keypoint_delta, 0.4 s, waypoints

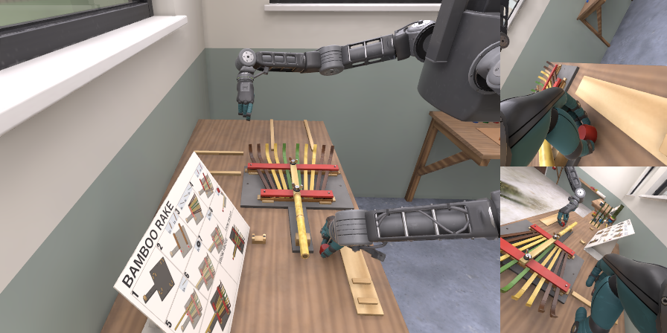R -6 469 1091, 0 100 0, -4 0 -100, 25, tips 16 19 106, 16 75 108, 6 43 74, -10 40 66. L 212 643 587, -31 94 13, -38 0 -92, 22, tips 15 -26 124, 23 -64 125, 6 -63 125, -10 -42 57. Base. Camera 650, 0 54 84, 100 0 0

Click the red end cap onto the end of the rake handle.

R500500500500500504500500495t500500500i500500500m500500500r500500500 L499474500507500514495500486t502478493i498511496m500510496r500499498 B500500500
